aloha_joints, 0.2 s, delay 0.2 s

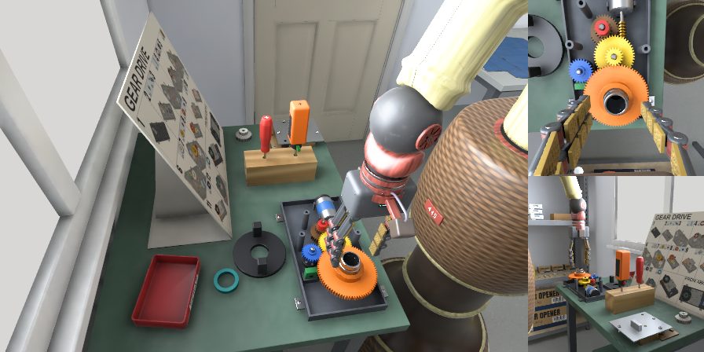R joints -14 8 41 108 0 22 107, 452 103 125, 1 0 -100, -100 4 -1, 68. Torso joints 259. Base. Camera 685 394 617, -15 -71 -69, -98 19 2
[-0.240, 0.147, 0.719, 1.879, -0.006, 0.389, 1.860, 0.52, 0.259, 0.000, 0.000, 0.000]

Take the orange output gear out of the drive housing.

[-0.240, 0.191, 0.742, 1.853, -0.008, 0.345, 1.862, 0.52, 0.259, 0.000, 0.000, 0.000]
